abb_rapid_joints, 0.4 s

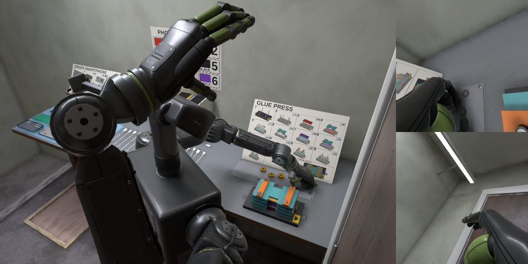R joints 51 140 51 91 -55 73 -140, 57 -201 770, 91 15 -39, 39 4 92, 96, tips 15 -12 123, 21 106 124, 4 106 125, -13 107 122, -28 104 102. L joints 76 19 -95 67 62 -42 31, 619 30 -2, 1 0 -100, -87 49 -1, 15, tips 17 -26 107, 17 -68 108, 6 -43 74, -10 -40 66, -21 -39 60. Torso joints 443. Base. Camera -173 -555 920, 38 74 -55, 87 -49 -4
T_ROB_R: MoveAbsJ [51.4,139.7,51.2,90.9,-55.1,73.5,-139.9], vmax, fine, tool0;
T_ROB_R: g_MoveTo 96.0;
T_ROB_R: Set_thumb [15.0,-12.0,123.1];
T_ROB_R: Set_index [21.1,105.7,124.2];
T_ROB_R: Set_middle [4.0,106.3,125.3];
T_ROB_R: Set_ring [-12.5,106.7,121.6];
T_ROB_R: Set_little [-28.1,104.4,102.2];
T_ROB_L: MoveAbsJ [75.9,18.7,-94.8,67.5,62.0,-42.4,31.3], vmax, fine, tool0;
T_ROB_L: g_MoveTo 14.9;
T_ROB_L: Set_thumb [16.7,-25.8,106.6];
T_ROB_L: Set_index [17.1,-68.3,107.6];
T_ROB_L: Set_middle [6.4,-43.2,74.2];
T_ROB_L: Set_ring [-10.0,-40.1,66.1];
T_ROB_L: Set_little [-21.5,-38.7,59.5];
Set_torso [442.9];
Set_base [0.0,0.0,0.0];

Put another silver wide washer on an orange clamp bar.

T_ROB_R: Set_thumb [14.9,-12.0,123.1];
T_ROB_L: MoveAbsJ [75.9,18.8,-94.8,67.9,61.8,-42.5,31.6], vmax, fine, tool0;
T_ROB_L: g_MoveTo 7.6;
T_ROB_L: Set_thumb [17.7,-30.9,106.7];
T_ROB_L: Set_index [18.1,-63.3,107.6];
T_ROB_L: Set_middle [6.5,-43.3,73.7];
T_ROB_L: Set_ring [-10.1,-40.0,66.2];
T_ROB_L: Set_little [-20.6,-38.9,59.1];
